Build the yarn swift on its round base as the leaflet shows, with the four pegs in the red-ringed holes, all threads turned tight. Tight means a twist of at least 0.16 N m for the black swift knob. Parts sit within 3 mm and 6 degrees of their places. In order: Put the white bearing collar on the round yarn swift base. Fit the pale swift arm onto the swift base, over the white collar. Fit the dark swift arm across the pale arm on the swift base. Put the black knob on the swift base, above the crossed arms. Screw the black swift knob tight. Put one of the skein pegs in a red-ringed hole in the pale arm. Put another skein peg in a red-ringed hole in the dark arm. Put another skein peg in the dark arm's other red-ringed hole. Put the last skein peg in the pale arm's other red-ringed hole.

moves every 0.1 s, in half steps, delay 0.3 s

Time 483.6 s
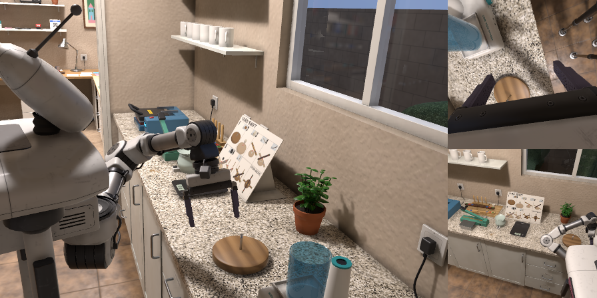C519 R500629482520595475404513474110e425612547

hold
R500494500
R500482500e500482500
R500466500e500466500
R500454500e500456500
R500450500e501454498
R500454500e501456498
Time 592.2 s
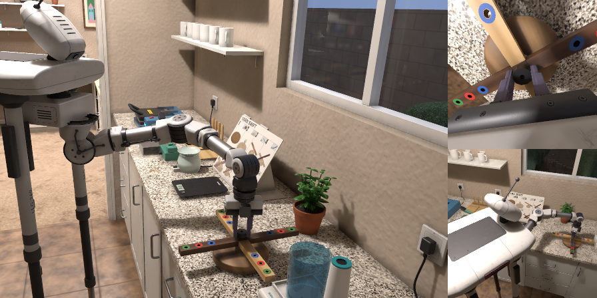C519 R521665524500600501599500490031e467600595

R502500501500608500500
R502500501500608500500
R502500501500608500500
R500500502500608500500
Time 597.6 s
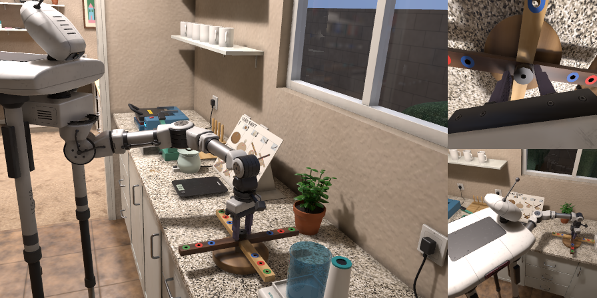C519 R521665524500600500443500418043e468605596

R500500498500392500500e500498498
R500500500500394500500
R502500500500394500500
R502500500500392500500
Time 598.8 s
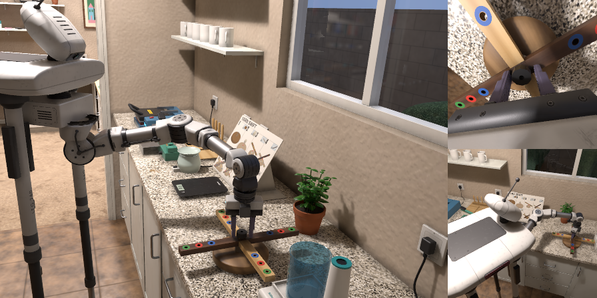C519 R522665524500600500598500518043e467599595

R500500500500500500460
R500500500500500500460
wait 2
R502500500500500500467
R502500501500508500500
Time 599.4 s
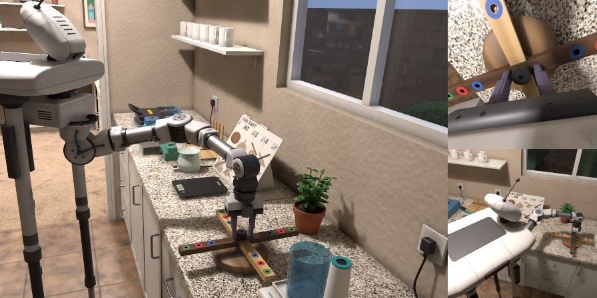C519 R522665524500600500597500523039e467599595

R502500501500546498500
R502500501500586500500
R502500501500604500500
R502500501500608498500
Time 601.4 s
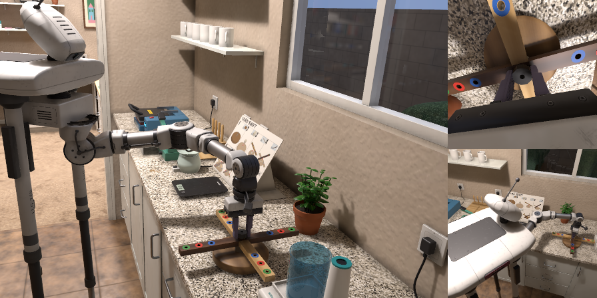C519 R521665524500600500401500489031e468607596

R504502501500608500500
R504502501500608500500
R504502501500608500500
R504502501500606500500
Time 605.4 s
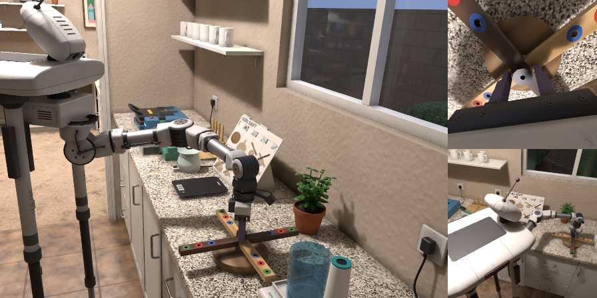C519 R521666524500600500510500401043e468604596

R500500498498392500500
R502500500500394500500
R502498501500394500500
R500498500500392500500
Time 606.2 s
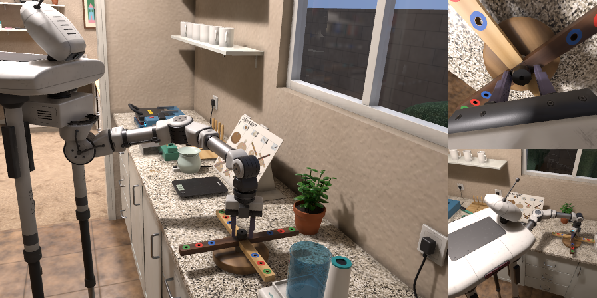C519 R522666524500600500599500513043e467600595

R500500500500500500460
R498500500500500500460
R500500500500500500460
R500500500
R500500500500500500465
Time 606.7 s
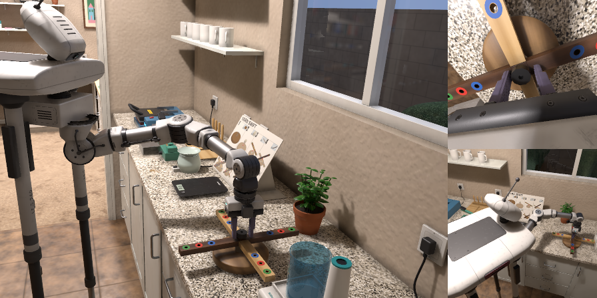C519 R522666524500600500597500523043e467600595

hold
R502500501500508500500
R502500501500542500500
R502500501500580500500
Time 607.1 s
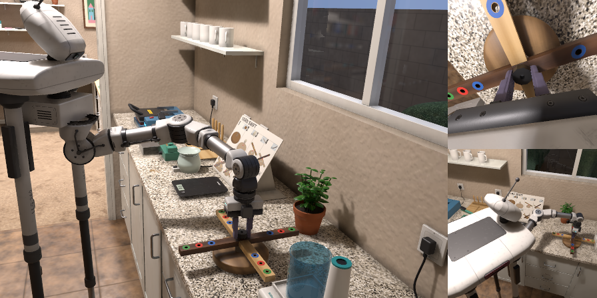C519 R521666524500600500597500523031e467600595

R502500501500600500500
R502500501500604500500
R502500501500604500500
R502502501500604500500
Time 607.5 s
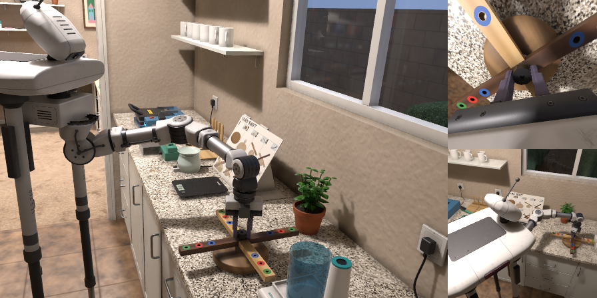C519 R521666524500600500599500483031e467601595

R500502502500604500500
R502502501500604500500
R502502501500604500500
R502502501500602500500
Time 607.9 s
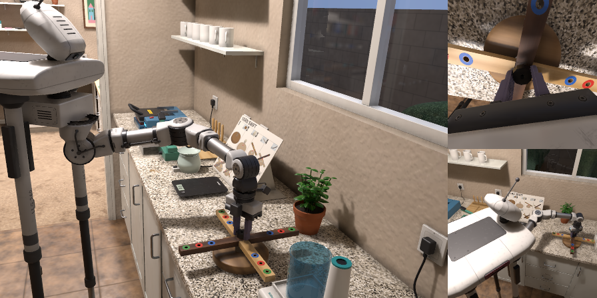C519 R521666524500600500559500419031e467603596

R503502503500602500500
R503502503500604500500
R503502503500604500500
R503502503500598500500
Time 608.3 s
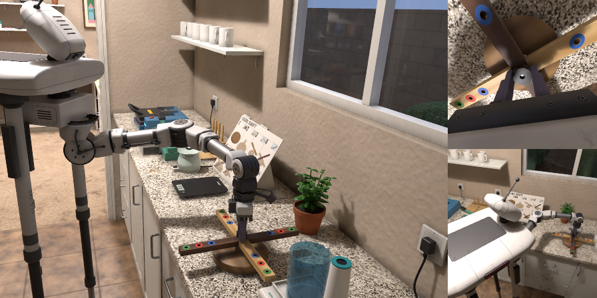C519 R521666524500600500486500401031e468605596

R502502501500572500500
R502502501500544500500
R502502501500532500500
R503502503500528500500
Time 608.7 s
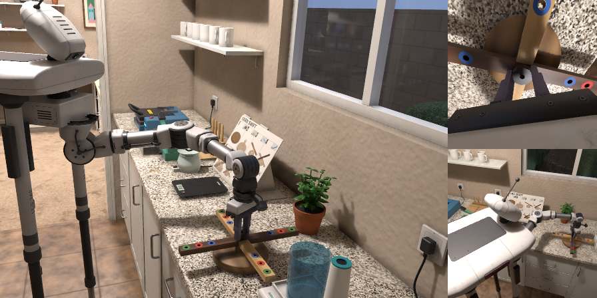C519 R521666524500600500423500436031e468606596

R503502503500518500500
hold
hold
R500502500500504500515
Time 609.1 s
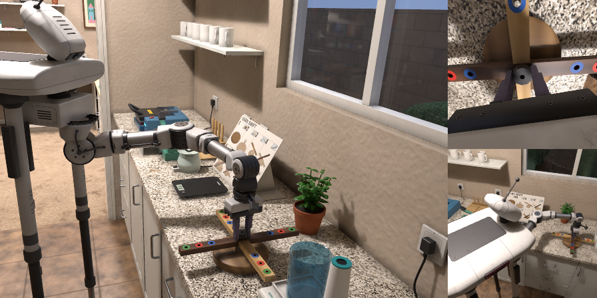C519 R521666524500600500412500453031e468606596

hold
hold
hold
hold
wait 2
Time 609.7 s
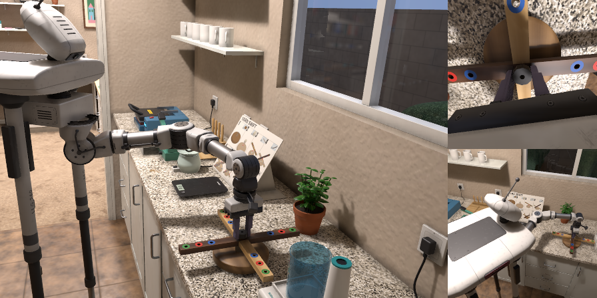C519 R522666524500600500411500454042e468606597

hold
R500482500500498498500
R496462501498496499500
R485436506495490495500
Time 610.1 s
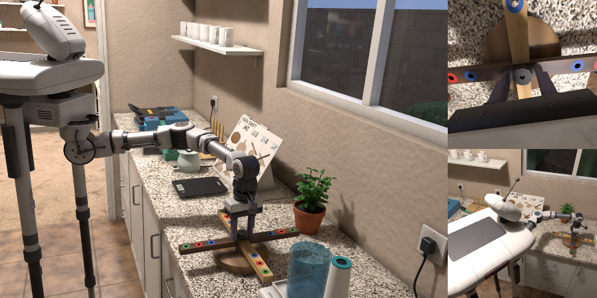C519 R521666524500600500410500455046e468607597

R474420512494482491487
R459422518491474490500
R448436522489470488500
R442452526487470487500e470474577
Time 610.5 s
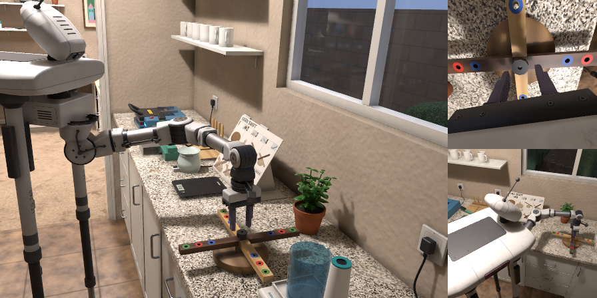C519 R519654526504600497414502448046e466600602

R444464523487470487500e470484573
R455476519490476490500e473482553
R468486513494484493500e481486533
R483494506497492497500
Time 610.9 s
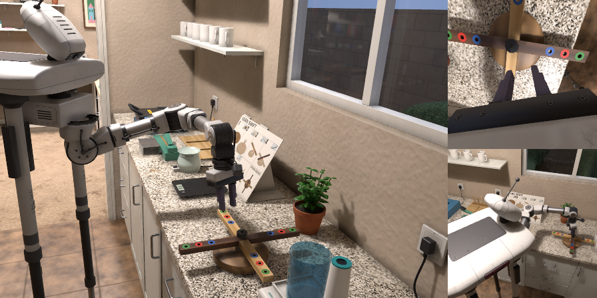C519 R507642531516598490429505430033e460593618

hold
hold
hold
B500503503
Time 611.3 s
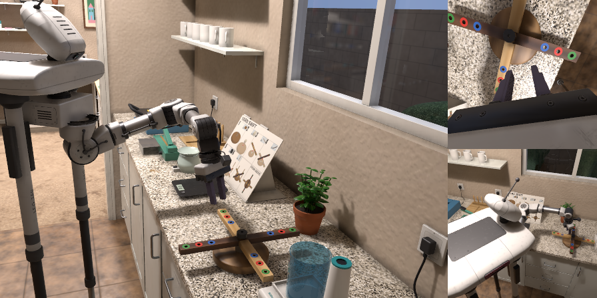C519 R502640532521597488434505425033e457591622

B500506508
B500511514
B500515520
B499520525
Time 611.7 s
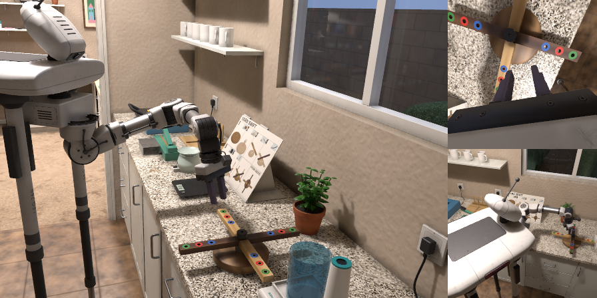C519 R503640535521597489435505424033e457591625

B499524530
B499527535
B499530540
B498533544
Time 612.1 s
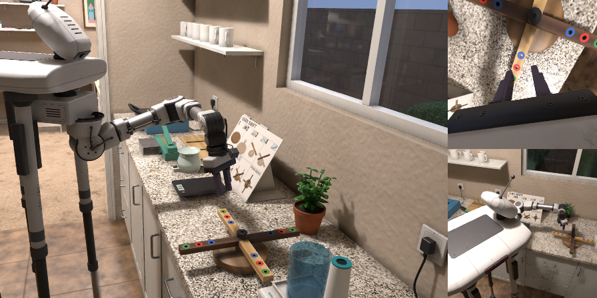C519 R509640557521597490441505420033e456591643

B498536547
B498539550
B498541553
B498542555
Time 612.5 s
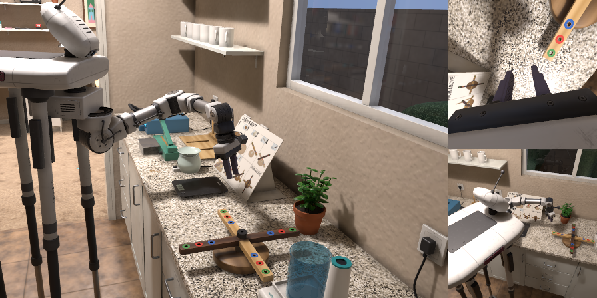C519 R516640596522597493452505413033e452591674

B497542556
B497543556
B497543556
B498543556
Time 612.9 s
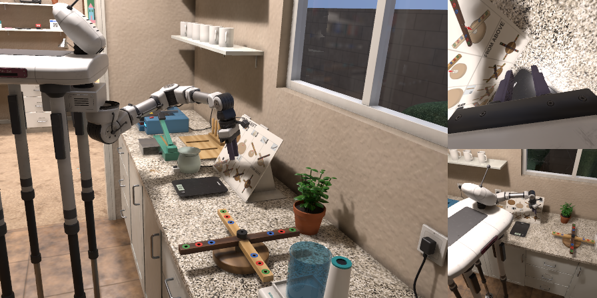C519 R516640646523597497467505406033e441591713

B498542555
B498541554
B497539551
B498537548
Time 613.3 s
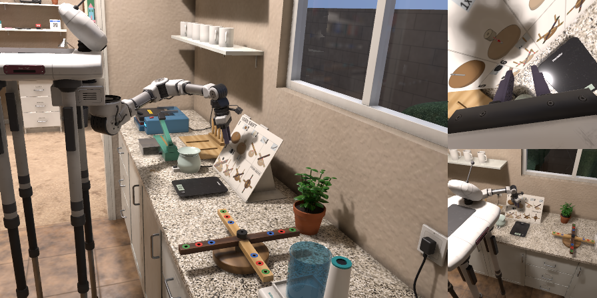C519 R508640697523597501483505402033e422591750

B498535545
B499532541
R500500500 B499528537
B499524532
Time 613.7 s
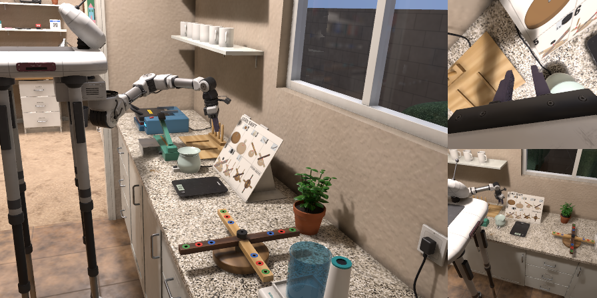C519 R494640740523597504498505400033e401591780

B499521527
B500517522
B500512516
B500508511
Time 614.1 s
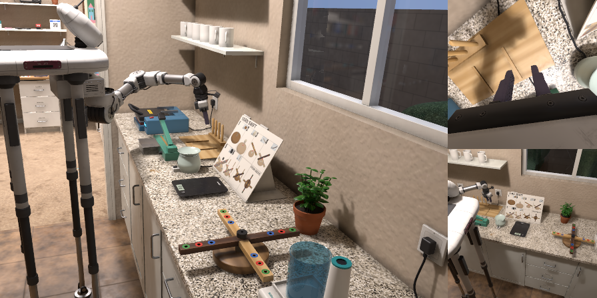C519 R481640768523597506508505400033e385591798

hold
hold
hold
hold
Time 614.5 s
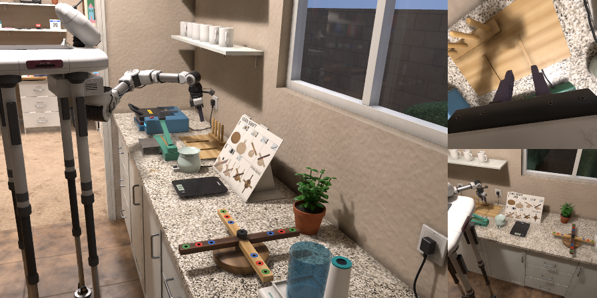C519 R476640777522597507512505401033e379591804

hold
R512502514499496497500
R528508527500490493500
R547514548501482488500
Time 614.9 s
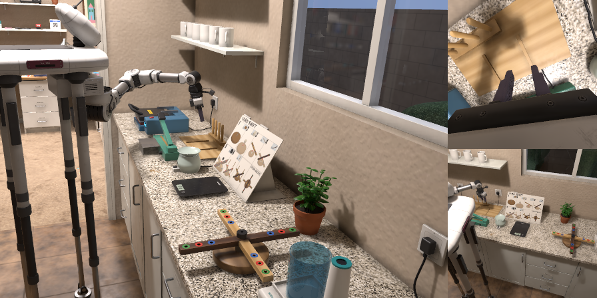C519 R476640777522597507511505401033e379591804

R563516563503476485500
R572518575503472482500
R576518577504470481500
R569520572503472482500
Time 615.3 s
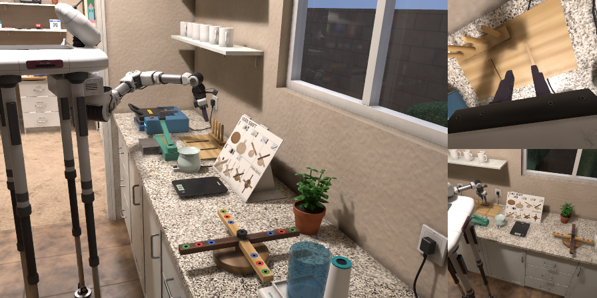C519 R485643787528595511524504403033e382594803

R560518564501476484500
R546518546502482487500
R530518531503488492500
R514510515
